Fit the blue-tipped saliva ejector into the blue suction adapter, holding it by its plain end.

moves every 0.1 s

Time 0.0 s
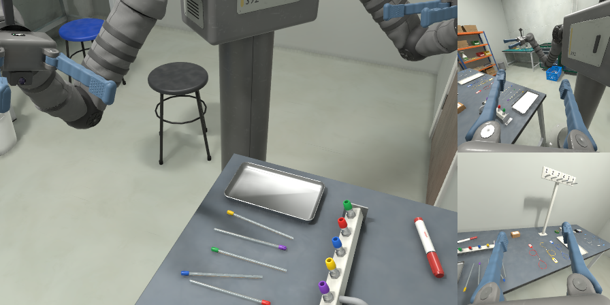C539 R446569367566507425431467436124e411634461 L582579459402507480482529594124e628628533

R500500500500500500486
R506506501502499503500
R516514501505498509472
R527524502508497514500
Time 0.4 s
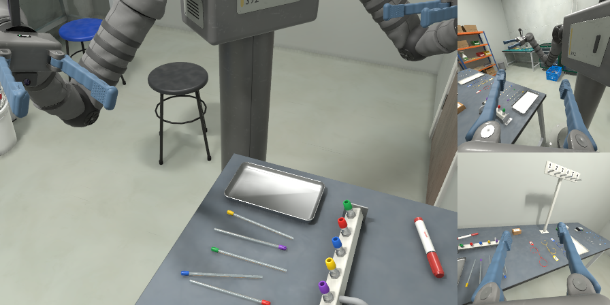C539 R448571367567511426433465434106e409633461 L582579459402507480482528594124e628628533

R535531503509496518477
R539536504510496519500
R542539504511496520486
R543542504511496519500e480475487
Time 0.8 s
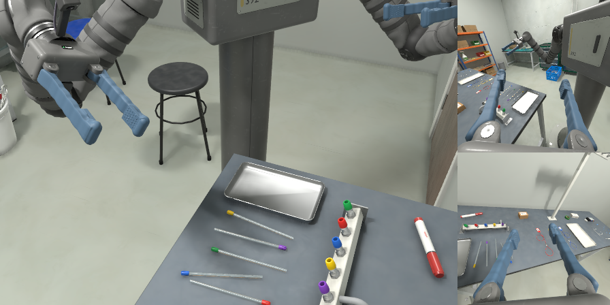C539 R463585368564538433446459426069e401626461 L582579459402507480482529594124e628628533

R544544504511496519486e482473481
R543546504511495519500e484470476
R543547504511495520486e485464469
R542548503510495520500e489461463
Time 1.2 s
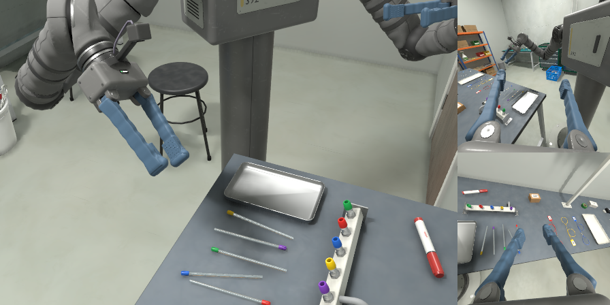C539 R479601370556560443460459418041e395616453 L582579459402507480483529594124e628628533

R541550503510496519486e495460457
R538552502510496519500e504462454
R535553501511496519486e515469452
R532554500511496519500e527483453
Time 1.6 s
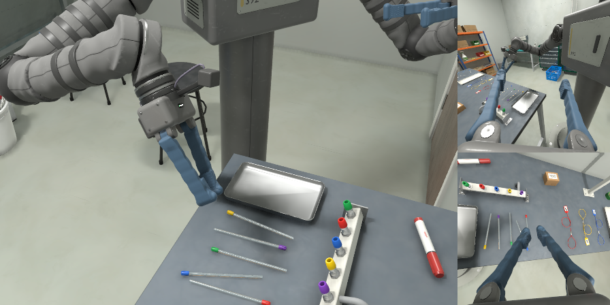C539 R491618370543576452472461412014e396603437 L582579459402507480483529594124e628628533

R531555500511495519500e535491455
R529557500511495519500e539493457
R525558498510495519500e540491460
R519558497509496518500e537491466
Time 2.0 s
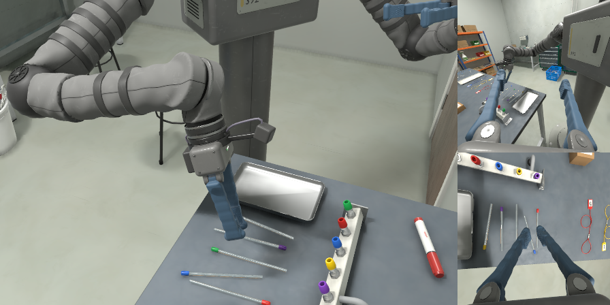C539 R502640370523591467487469406014e409600422 L582579459402507480483528594124e628628533

R514555497509496516500e534493472
R508546497506497512500e525495481
R504535497e515499491
R502523499
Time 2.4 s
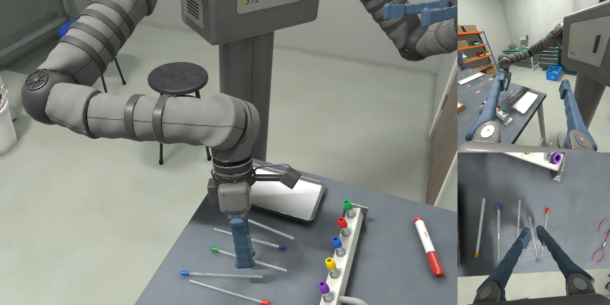C539 R505656368511596474494474404014e419598414 L582579459402507480482529594124e628628533

hold
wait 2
R500500500
hold
R500503499505500502500
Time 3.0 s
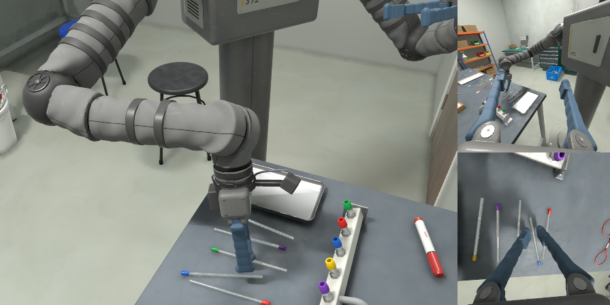C539 R505658368512596474494474404014e419599414 L582579459402507480482529594124e628628533

R501508498512500504500
R502512497518501506500
R502514497521501508500
R501513498517500506500
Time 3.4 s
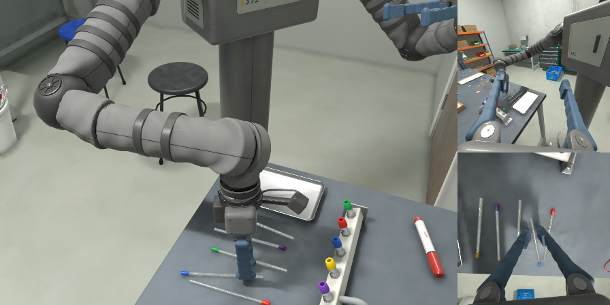C539 R505662368505599491494492401014e427598410 L582579459402507480482529594124e628628533

R501512499510500504500
R500511501
R500510500
R500509500
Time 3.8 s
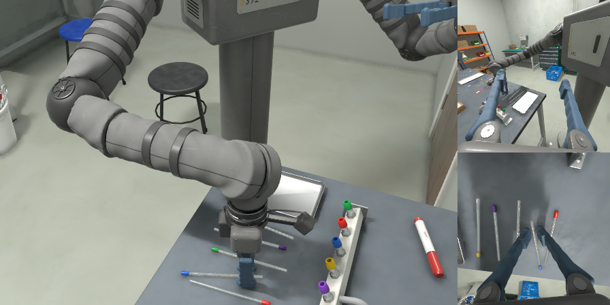C539 R506665367502600500495500400013e432598408 L582579459402507480482529594124e628628533

R500508500
R500508500500500500493
hold
hold
hold
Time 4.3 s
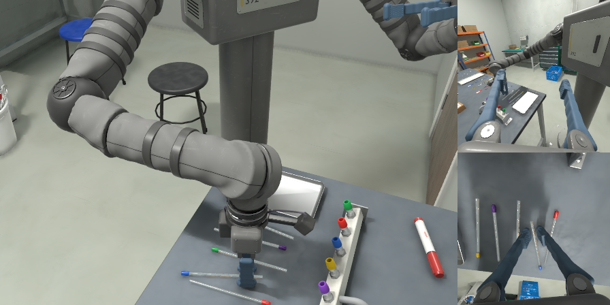C539 R506665367501600500495500400009e432598408 L582579459402507480482529594124e628628533

hold
hold
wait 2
R500503501500500499496
R500499501
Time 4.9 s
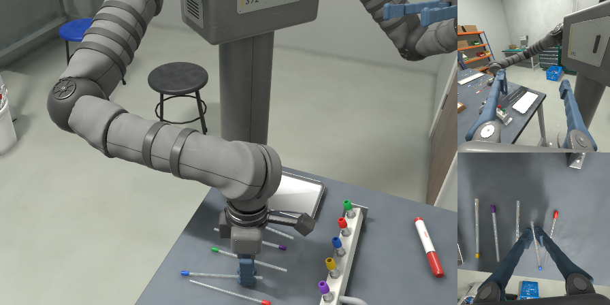C539 R506666367502600500494500400004e432599408 L582579459402507480482529594124e628628533

R500494501
R500491501500499500508
R499492498500493500500
R499495498500487500500
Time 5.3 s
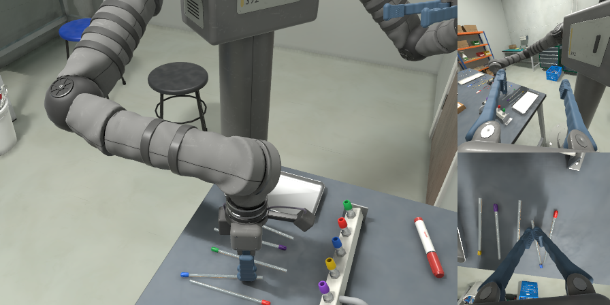C539 R506663367502600500497500400000e431597408 L582579459402507480482528594124e628628533

R498497497500483500500
R499499498500488500500
hold
hold
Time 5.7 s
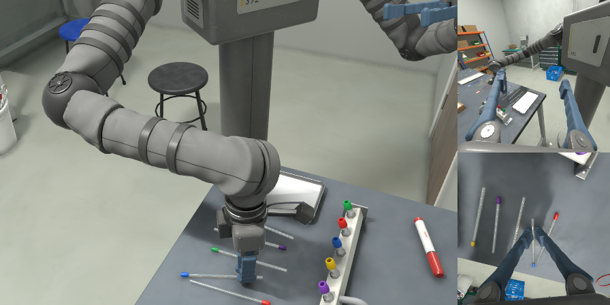C539 R505663367502600501512500401004e431596407 L582579459402507480482529594124e628628533

hold
R500499500500500500510
R500498500500501500500
R500499501500504500500
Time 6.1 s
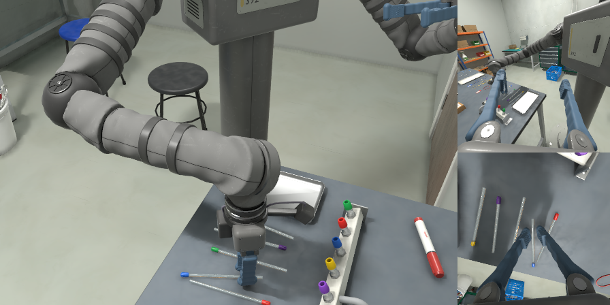C539 R505662367502600501512500401014e431595407 L582579459402507480482529594124e628628533

R501500501500508500500
R501502501500512500500
R501503501500512500500
R500505501500508500500
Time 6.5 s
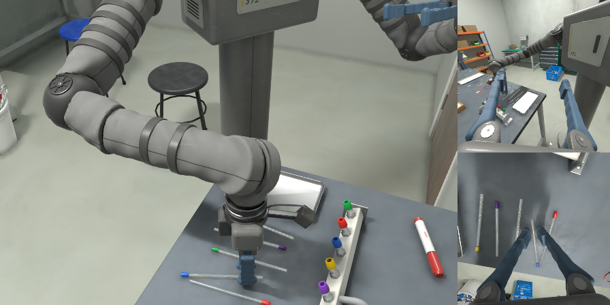C539 R505663367502600500502500400014e431596407 L582579459402507480482529594124e628628533

R500508501500504500500
R500510500
R500510500
R500508500
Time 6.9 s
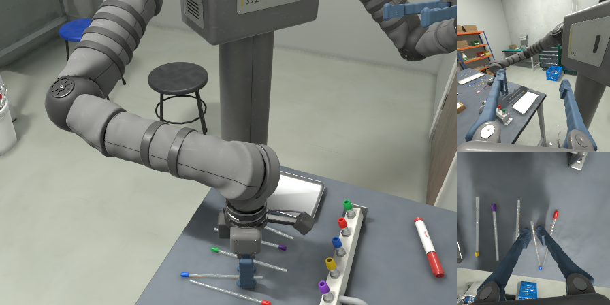C539 R505665367502600500496500400014e431598408 L582579459402507480482529594124e628628533

hold
R500508500500500500493
hold
hold
R500508500500500500500
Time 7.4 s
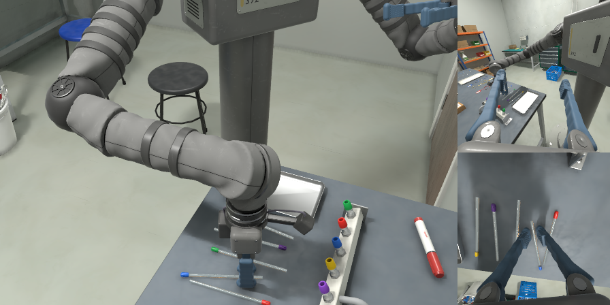C539 R505665367502600500496500400013e431598408 L582579459402507480482529594124e628628533

hold
hold
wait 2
R500502500
R500498500
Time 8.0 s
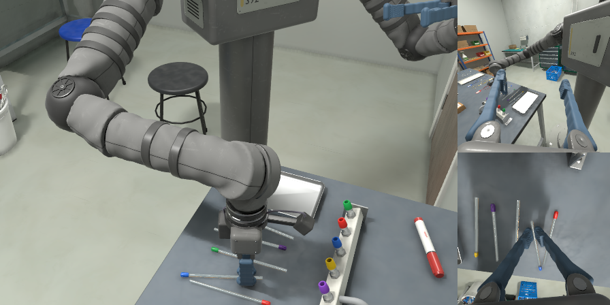C539 R505666367502600500496500400004e431598408 L582579459402507480482529594124e628628533

R500494500
R500490500500499499500
R500491499500493499500
R499494499500487500500
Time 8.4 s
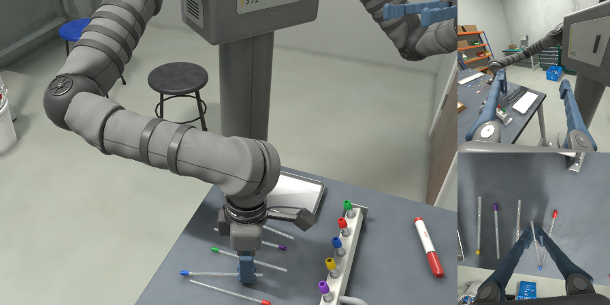C539 R505663367503600500499500400004e431596408 L582579459402507480482529594124e628628533

R499498498500482500500
R499499498500480500500
R499500497500479500500
R498500497500479500500
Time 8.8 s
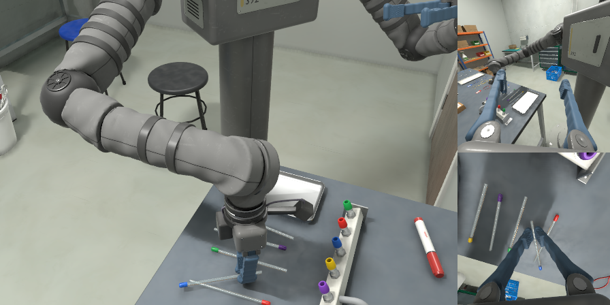C539 R505662366502600500522500402004e431594407 L582579459402507480482529594124e628628533

R498500498500478500500
R498499497500479500500
R498500497500480500500
R498500498500482500500e500499500
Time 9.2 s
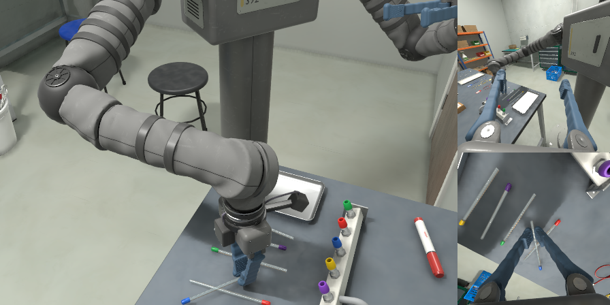C539 R504662365502600501546500411004e431592406 L582579459402507480482529594124e628628533

R498502499502488497500
R499503500503494495504
hold
hold
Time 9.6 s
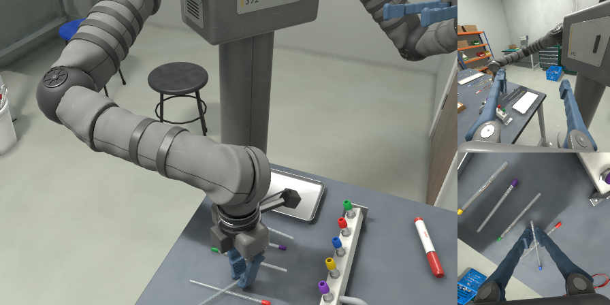C539 R504663365506600504556500417004e429593407 L582579459402507480482529594124e628628533

R500500500501500499500
hold
hold
R500500500500500499500
